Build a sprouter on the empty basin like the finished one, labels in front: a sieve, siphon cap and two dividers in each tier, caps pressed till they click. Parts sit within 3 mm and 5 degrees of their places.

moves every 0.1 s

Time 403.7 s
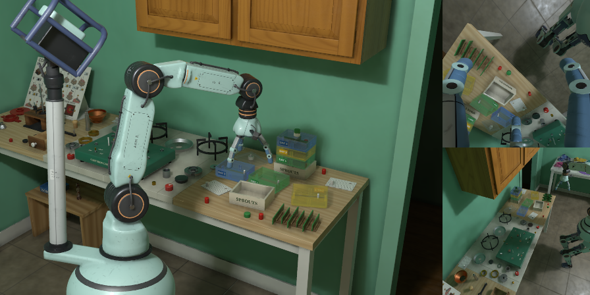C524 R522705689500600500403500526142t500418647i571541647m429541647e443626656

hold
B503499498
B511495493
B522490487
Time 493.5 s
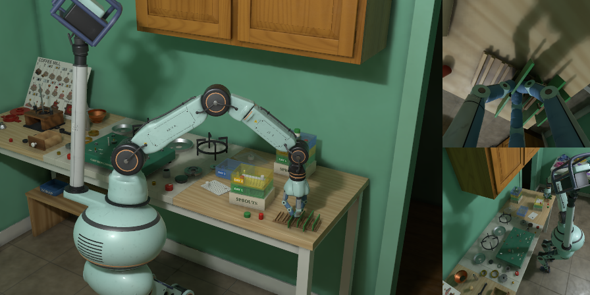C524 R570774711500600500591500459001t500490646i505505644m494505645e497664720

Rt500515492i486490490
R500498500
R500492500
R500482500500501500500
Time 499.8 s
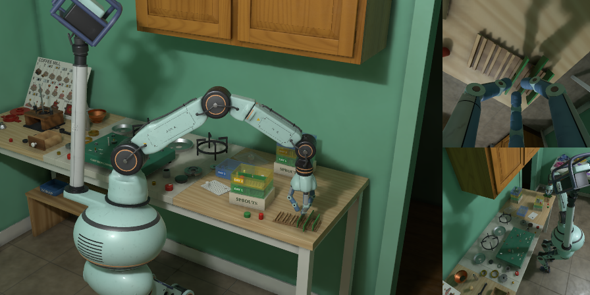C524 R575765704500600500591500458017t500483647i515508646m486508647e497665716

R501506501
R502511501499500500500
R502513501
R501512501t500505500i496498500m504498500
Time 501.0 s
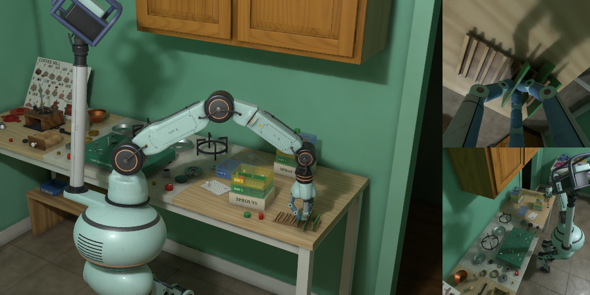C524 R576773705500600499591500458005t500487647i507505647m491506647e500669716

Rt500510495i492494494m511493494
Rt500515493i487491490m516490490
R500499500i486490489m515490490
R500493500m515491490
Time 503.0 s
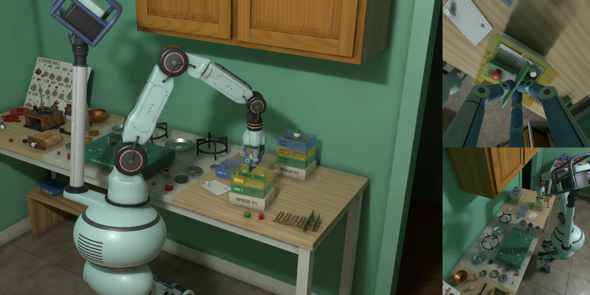C524 R532741747499600501591501458000t500490646i506504646m494504645e459633735

hold
hold
R500500499
hold
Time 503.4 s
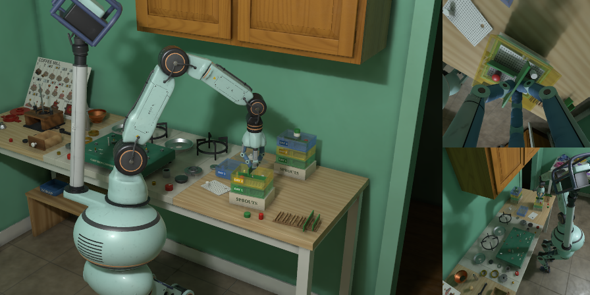C524 R532741747499600501591502458000t500490646i506504646m494504645e459634735

hold
R501503500500501501500
R501505499500501502500
R501506499i488489491
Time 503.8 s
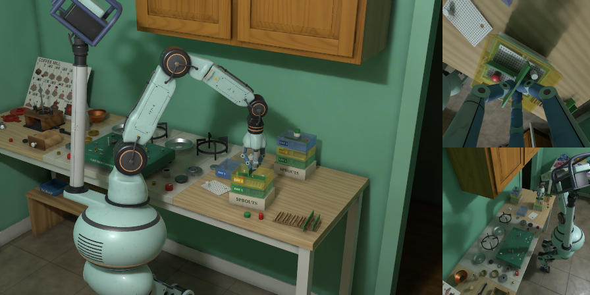C524 R532743747497600501590503457000t500490646i506504646m494504645e460634735

R500506500
R500507500
R500509500
R500510500
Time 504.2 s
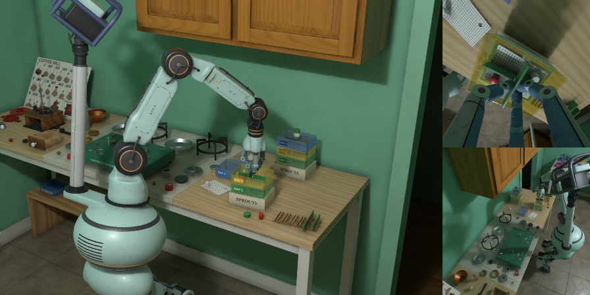C524 R532746747497600501590504457000t500489646i506504646m495504645e462635736

R500509500t500510495i490492493m511493493
R500504500t500503498i497497498m504498498
R500499500t500499500i501500500m499501500
Rt500497500i503502500m497502500
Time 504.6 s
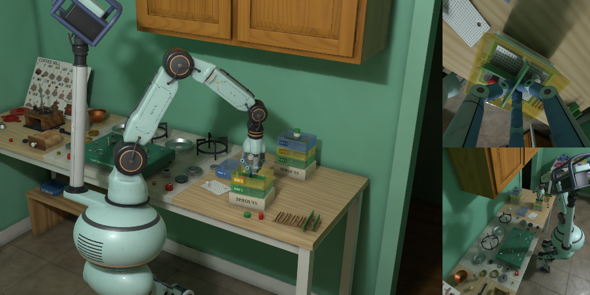C524 R532748747497600501590503457004t500487647i507505646m494505646e463636736

Rt500496500i504502500m496502500
Rt500493499i507504500m493503500
Rt500496500m493503501
Ri505503501
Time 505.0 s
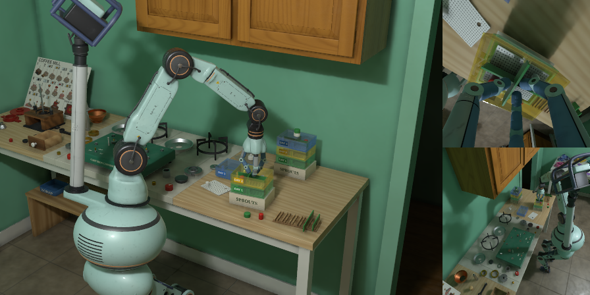C524 R532748747497600501590503457017t500481646i514508646m487508646e463636736

hold
hold
R502500500m499500500
R503500499
R504500498
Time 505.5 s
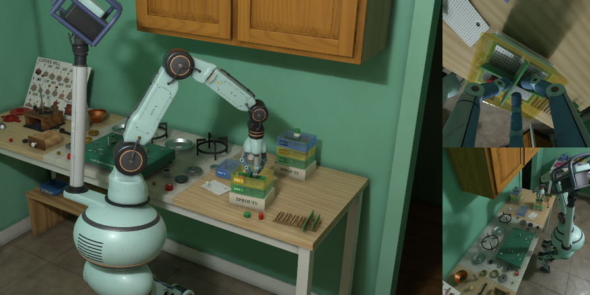C524 R533748747497600501590503457020t500481647i515509647m485509646e463636736

R503499498
R502499499
R500500500
R498501501
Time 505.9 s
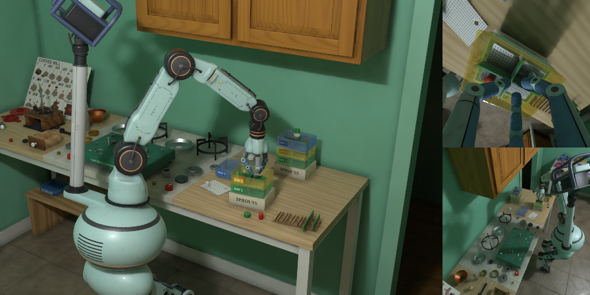C524 R534747746497600501590503457020t500481647i515509647m485509646e464636736

R497500501
R498500501
hold
hold
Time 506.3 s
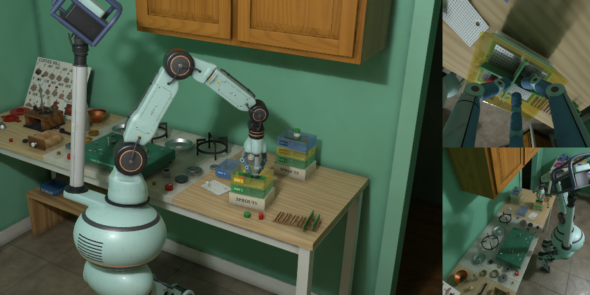C524 R533748747497600501590503457020t500481647i515509647m485509646e463636736

hold
R499491502
R498483506t500495500i505503500m494503500
R493480521499501500500t500483500i516509500m484509500
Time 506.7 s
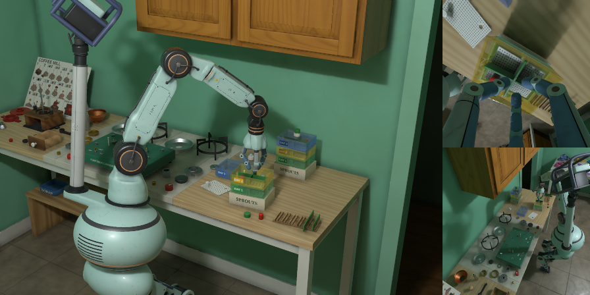C524 R532743749497600501590503456026t500479647i518511647m482510646e461635736

R487482538499502500500t500472500i525514500m475514500
R483489553500503499500t500465500i531518500m469518500
R480497561500503499500t500463500i533519500m467519500
R479501564500503499500t500471500i529517499m471517500
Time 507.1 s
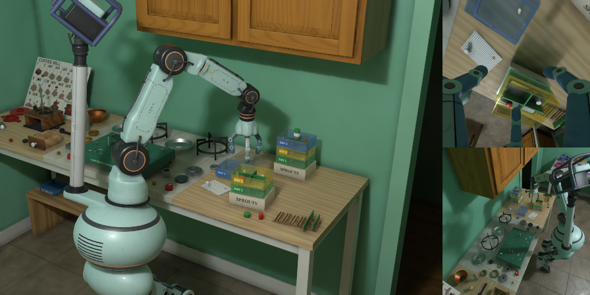C524 R525739773499600500588501453110t500435648i554531648m446531648e456634741

R479506563500503500500t500481499m481511499
R479518563500503500500t500491499
R480532560500502499500t500496499
R486542545501502499500
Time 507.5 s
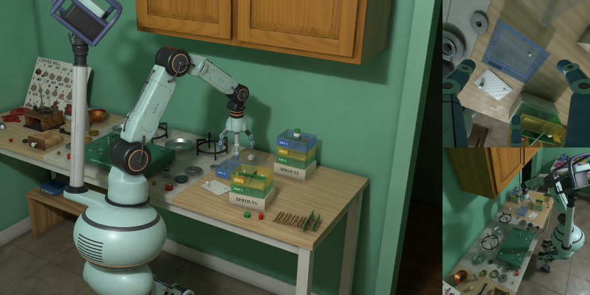C524 R516748799500600499586499450139t500422647i567539647m433539647e457638752

R491546530i501500500
R496536514
R499524504
R500512499
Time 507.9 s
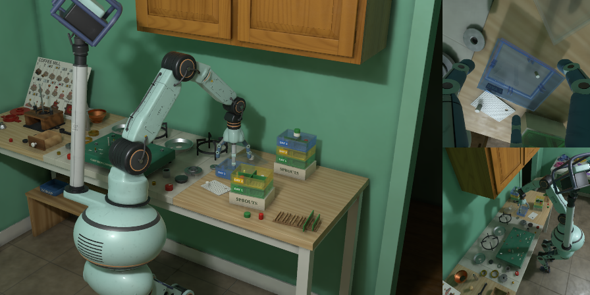C524 R514762804500600499586500449140t500422646i568539647m433539647e462645760

hold
hold
hold
R500506499
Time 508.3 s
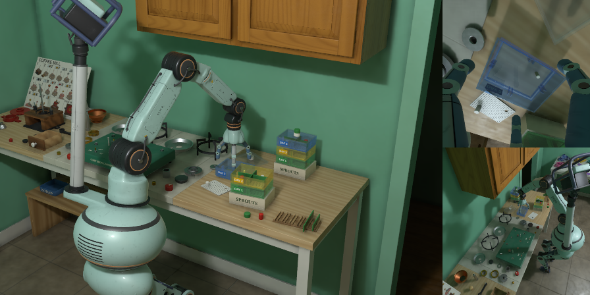C524 R514763804500600500586500449140t500422646i568539647m433539647e462645760

R500511499500499500500
R500512499
R500510500t500507500i495497500m505497500
R500510500t500513500i490494500m510494500
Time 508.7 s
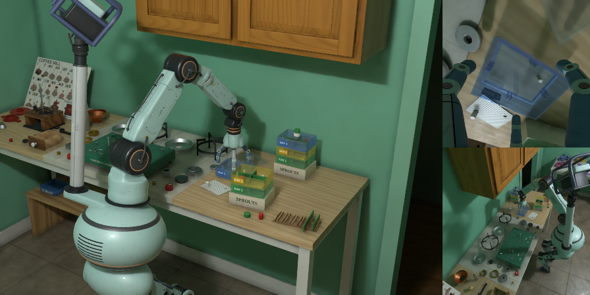C524 R514767804500600500586500449137t500423646i566538647m434538647e464647761

R500510500t500512500i490494500m510494500
R500507500t500508500i490495500m510495500
Rt500494500i499500500m501500500
Rt500500502i491495502m510495502
